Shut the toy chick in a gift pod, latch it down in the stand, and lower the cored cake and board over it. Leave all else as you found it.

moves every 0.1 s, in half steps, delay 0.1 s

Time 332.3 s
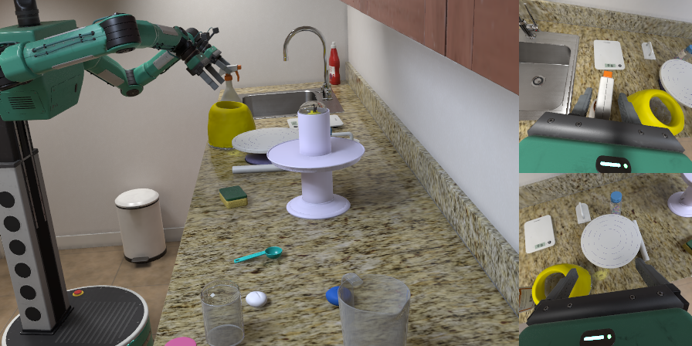C520 R455610777563577489487496401110e391549696 L463614876574567488484499401050e347625910

L498498498500500500494
L498498498
L498498498500500500494
hold
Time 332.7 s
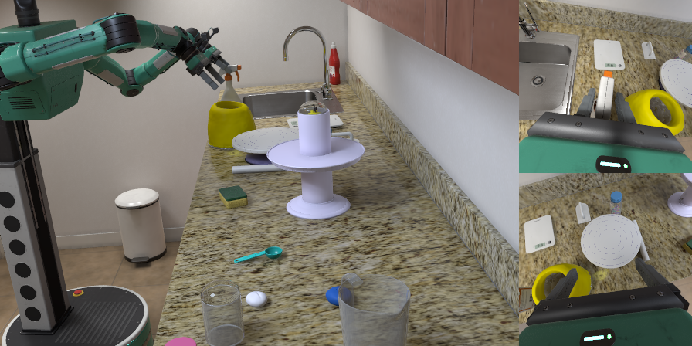C520 R455610777563577489487496401110e391549696 L463614876574567488485499401033e347624910

L497496497502500500494
hold
L496496499500500500494
R497498497 L496498499
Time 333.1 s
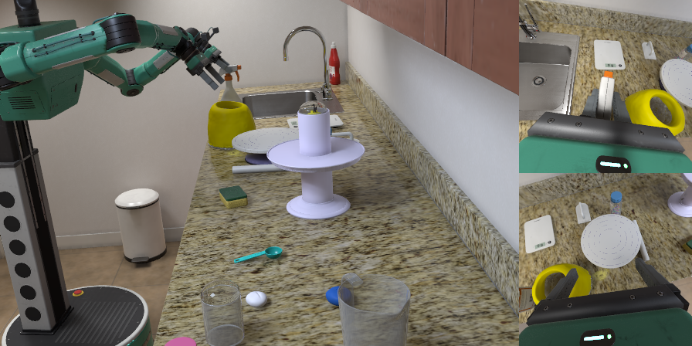C520 R455610777563577489487496401110e391549696 L463614876574567488485500401024e347624910

L497498497500500500494
L497498497
hold
hold
L504492499
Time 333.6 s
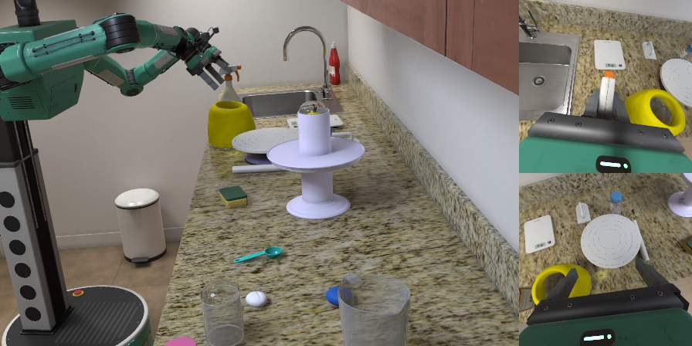C520 R455610777563577489487496401110e391549696 L463614876573567488485500401024e347624910

L515486503
L534478507
L552472511
L558472514500500498500
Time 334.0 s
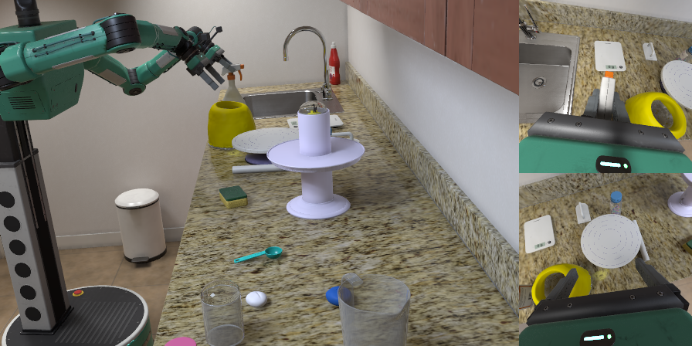C520 R455610777563577489487496401110e391549696 L467613877573567488484499401024e351623909

L561478515e557490473
L565486516
L567492516
L567494518
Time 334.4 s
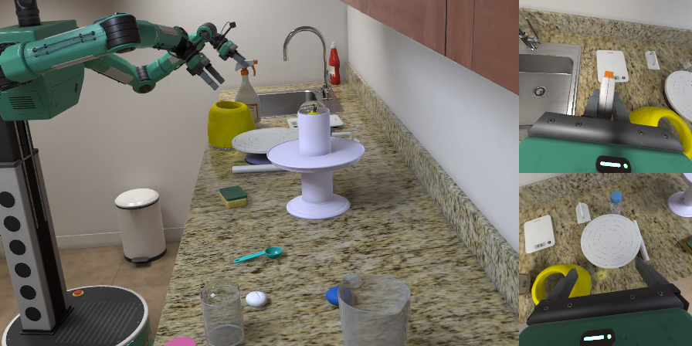C520 R455610777563577489487496401110e391549696 L482611880573567488484499401024e363620904

L563496517
L552500513
L539504508
L524502505
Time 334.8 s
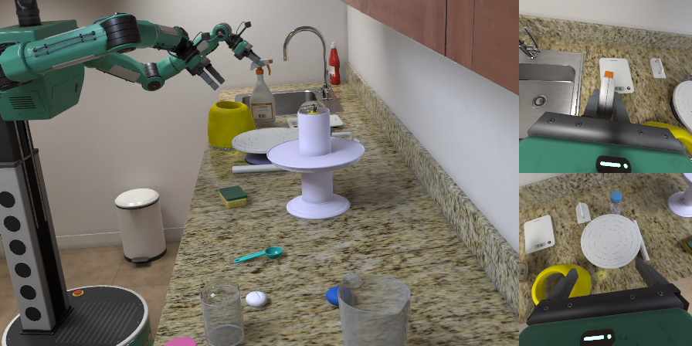C520 R456610777563577489487496401110e391549696 L497612884574567488484499401024e373617898

L511500504
L502496502
L498494498
hold
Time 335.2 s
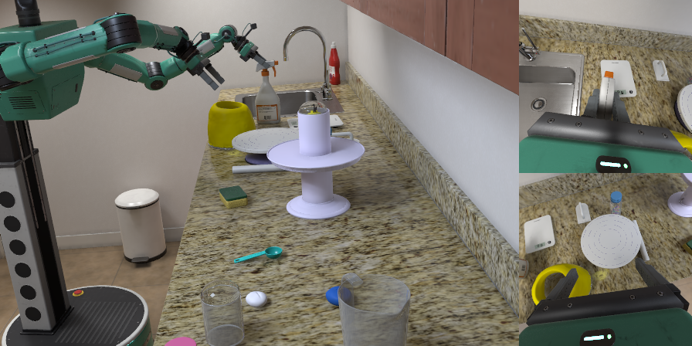C520 R455610777563577489487496401110e391549696 L502614886573567488485499401024e376616896

hold
hold
L498498498500500500540
L496498499500500500540
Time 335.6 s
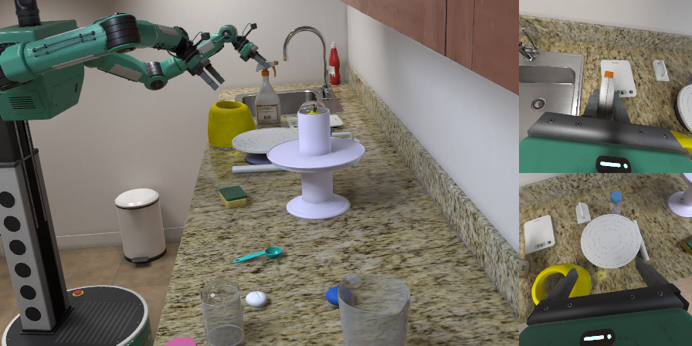C520 R455610777563577489487496401110e391549696 L502614886573567488485499401026e376616896

L495498497500500500540
L497498497500500500540
L498498498500500500538
hold
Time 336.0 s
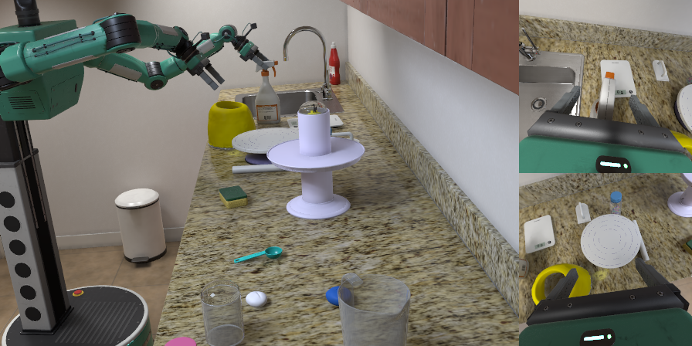C520 R455610777563577489487496401110e391549696 L502614885573567488485499401105e376616896

hold
hold
L497498497
hold
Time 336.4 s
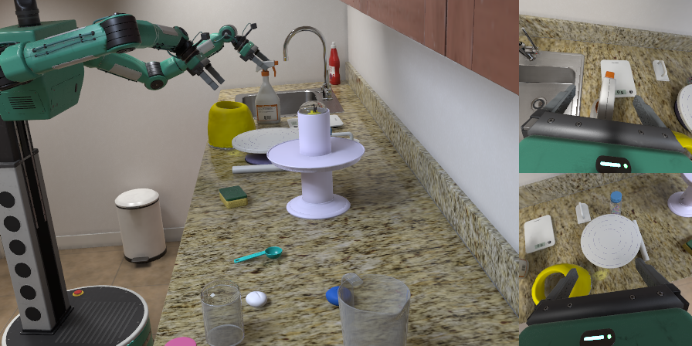C520 R455610777563577489487496401110e391549696 L502614886573567488485499401110e376616896

L493496497
L485492499
L470486503e487506507
L454482504500500502500
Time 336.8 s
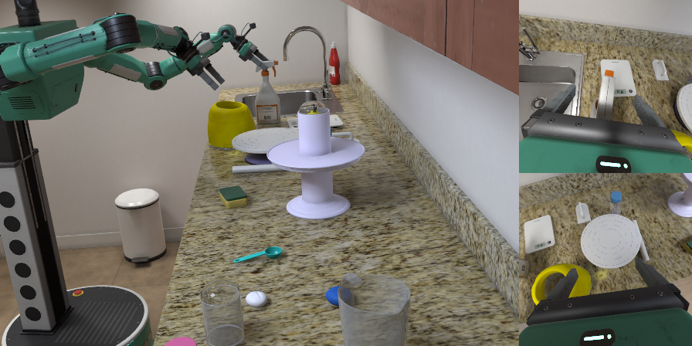C520 R455610777563577489487496401110e391549696 L500614886573567488485499401110e375616897

L434480498503500503500
L419480487504498507500
L413486470505498511500
L418490453505500513500e473506516
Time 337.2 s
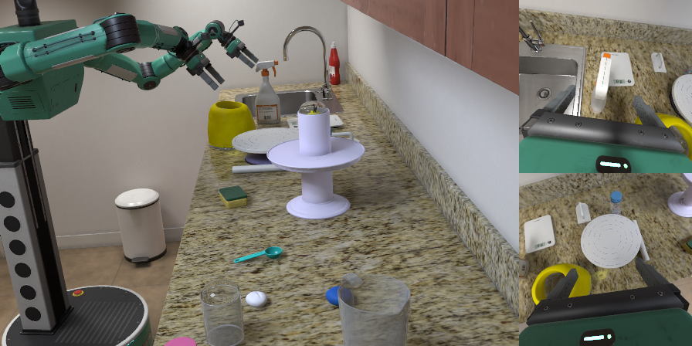C520 R455610777563577489487496401110e391549696 L483610883570571490486501401110e365617905

L429494448505500511500
L444494451504498509500
L461494462
L473494473501500504500
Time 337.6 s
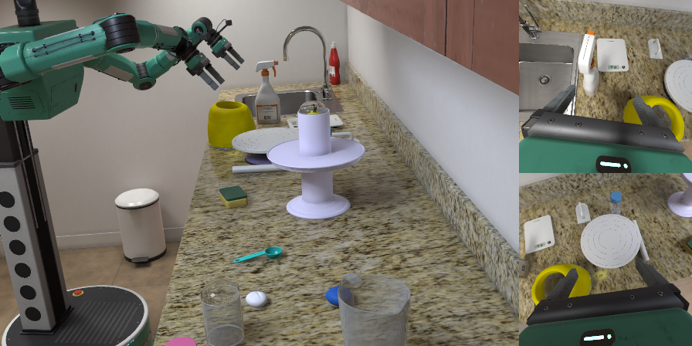C520 R455610777563577489487496401110e391549696 L471609874566575493487503401110e362618907

L484494485
L492496494
hold
hold
